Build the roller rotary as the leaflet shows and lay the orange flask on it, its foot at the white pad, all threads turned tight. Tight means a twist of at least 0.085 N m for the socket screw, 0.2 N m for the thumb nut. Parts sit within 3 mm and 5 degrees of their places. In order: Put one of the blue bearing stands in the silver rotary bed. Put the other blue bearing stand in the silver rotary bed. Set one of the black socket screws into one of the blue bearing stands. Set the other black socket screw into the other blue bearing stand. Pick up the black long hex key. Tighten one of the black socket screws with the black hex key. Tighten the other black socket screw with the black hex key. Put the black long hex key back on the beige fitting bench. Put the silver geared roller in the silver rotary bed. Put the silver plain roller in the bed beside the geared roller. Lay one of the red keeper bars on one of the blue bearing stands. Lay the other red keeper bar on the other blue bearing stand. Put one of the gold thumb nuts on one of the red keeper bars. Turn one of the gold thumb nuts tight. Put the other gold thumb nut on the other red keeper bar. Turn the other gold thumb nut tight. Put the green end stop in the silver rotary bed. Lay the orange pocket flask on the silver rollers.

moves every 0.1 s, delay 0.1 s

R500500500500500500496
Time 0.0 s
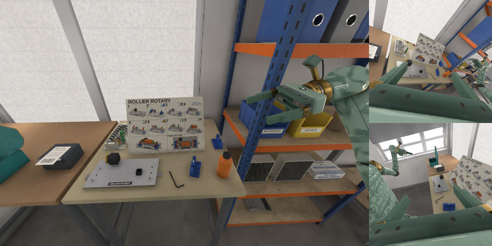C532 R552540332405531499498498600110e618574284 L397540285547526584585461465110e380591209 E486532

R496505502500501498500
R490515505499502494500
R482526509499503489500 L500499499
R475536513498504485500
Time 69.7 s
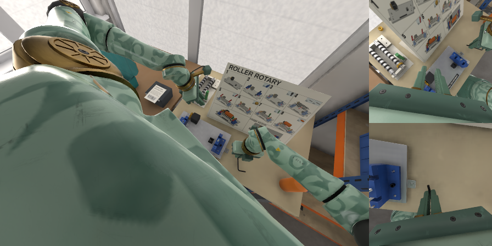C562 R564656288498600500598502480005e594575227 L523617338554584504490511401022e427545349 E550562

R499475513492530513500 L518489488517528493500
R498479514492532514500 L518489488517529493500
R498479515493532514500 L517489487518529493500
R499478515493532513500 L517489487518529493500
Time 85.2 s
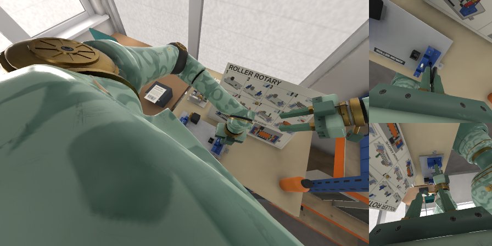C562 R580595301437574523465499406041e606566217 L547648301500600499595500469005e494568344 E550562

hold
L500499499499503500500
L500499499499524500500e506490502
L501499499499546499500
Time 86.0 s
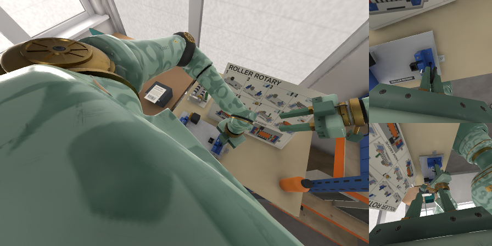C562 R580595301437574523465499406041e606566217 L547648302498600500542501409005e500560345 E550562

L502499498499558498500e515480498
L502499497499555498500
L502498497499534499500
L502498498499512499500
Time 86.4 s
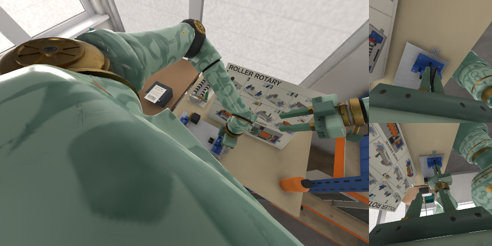C562 R580595301437574523465500406041e606566217 L547648302498600501452500412005e507552344 E550562

hold
hold
L502499498499522498500
L501499498499544498500
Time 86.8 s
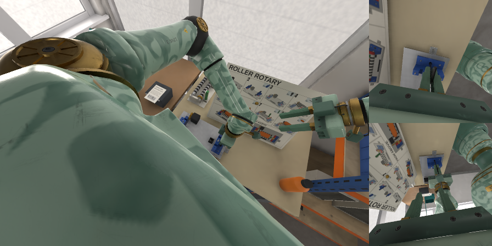C562 R580595301437574523465499406041e606566217 L547648302498600500444499417005e507550344 E550562

L502499498499552498500
L502499498499553499500
L502498499499553498500e505492498
L502498499499549498500e498499502
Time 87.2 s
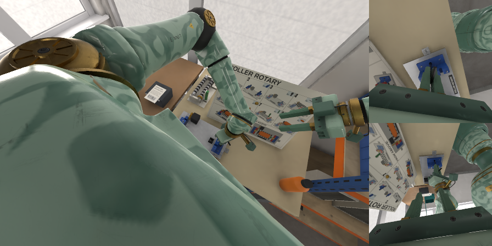C562 R580595301437574523465499406041e606566217 L547648302498600501402499481005e511545342 E550562

L502494499500528498500e495503503
L502491499500502499500e494501504
L500493500500474500500e492505505
L499498500500453501500e490512505
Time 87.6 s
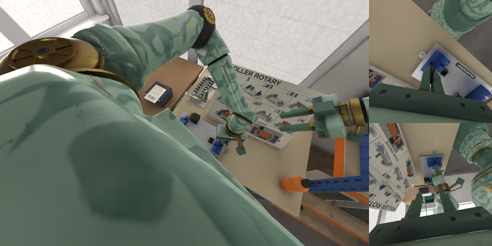C562 R580595301437574523465500406041e606566217 L547646302500600500401500512005e510545343 E550562

L499500500500445501500
L499500500500444500500
L499500500501444500500
L499500500500444501500
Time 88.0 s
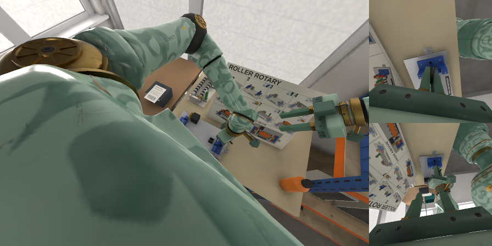C562 R580595301437574523465500406041e606566217 L547645302499600500421499439005e505551345 E550562

L500500500500444501500e491513501
L500500500501445501500
L499500500501445501500
L499500500500444501500
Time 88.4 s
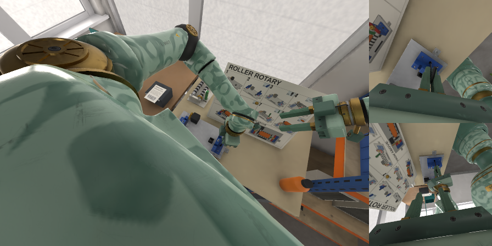C562 R580595301437574523465500406041e606566217 L547645302499600500504500400005e499560346 E550562

L499500500500444501500
L499500500501444501500
L500500500501444501500
L500500500501444501500
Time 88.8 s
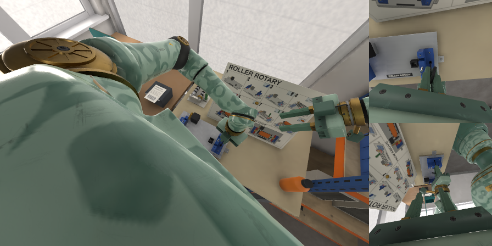C562 R580595301437574523465500406041e606566217 L547645302499600499578500437005e494568345 E550562

L499500500501445501500
L499500500501445500500
L500500500500444500500e493510496
L500500500500444501500e497504498
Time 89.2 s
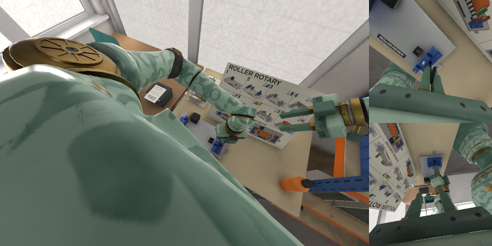C562 R580595301437574523465500406041e606566217 L547645302500600499600500507005e490573343 E550562

L499500500500445501500
L499501500501449501500
L499503500501468501500
L500504499500489500500
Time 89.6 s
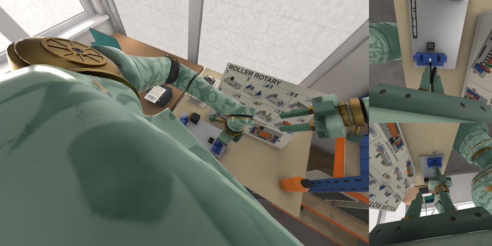C562 R580595301437574523465500406041e606566217 L547646302500600499563501578005e487578341 E550562

L500504499
L500503500500500500500
hold
hold
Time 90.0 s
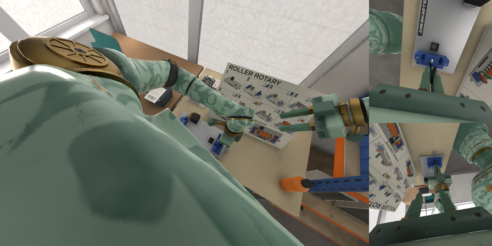C562 R580595301437574523465500406041e606566217 L548647302500600499555501584005e486579340 E550562

hold
hold
L500500500500524499500
L500501499500548499500
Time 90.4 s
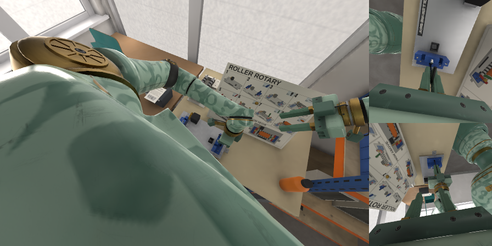C562 R580595301437574523465500406041e606566217 L548648302500600499559501581005e486580340 E550562

L500500499500556499500
L500500499500556499500e513480508
L500500499500556499500
L500499499500556499500
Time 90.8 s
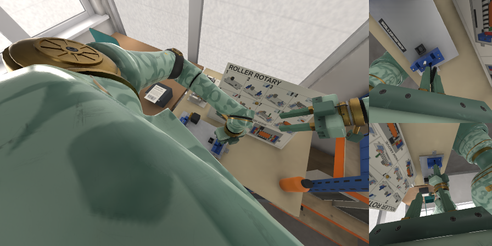C562 R580595301437574523465500406041e606566217 L547648302500600499600500510005e491572343 E550562

L500499499500556499500
L500499499500557499500
L500499499499557499500
L500499499499556499500
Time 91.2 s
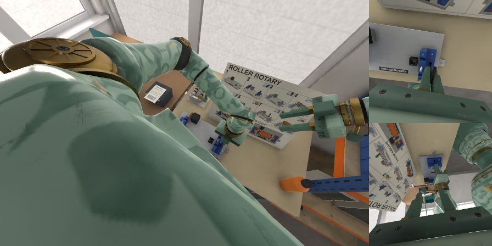C562 R580595301437574523465500406041e606566217 L547648302499600499564500423005e498563345 E550562

L500499499500556499500
L500499499500557499500e515480499
L501499499499557499500
L501499499499556499500
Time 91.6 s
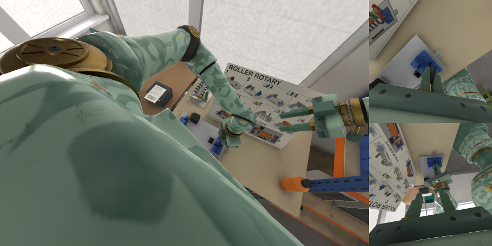C562 R580595301437574523465500406041e606566217 L547648302499600500483499401005e504555345 E550562

L501499499500556498500
L501499499500557498500
L502499499500557499500
L502499499500556499500
